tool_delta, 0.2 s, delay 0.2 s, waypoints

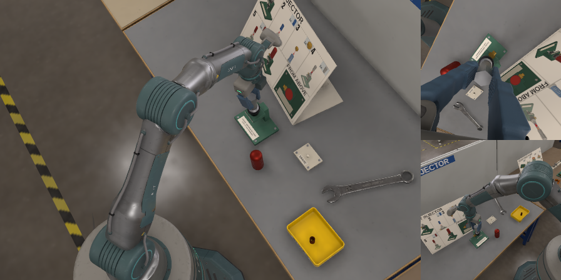R -97 1501 824, 0 100 0, 58 0 82, 26. Base. Camera 1680, -14 90 41, 99 16 0

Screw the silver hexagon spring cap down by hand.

R489495500499500604490 B499500500
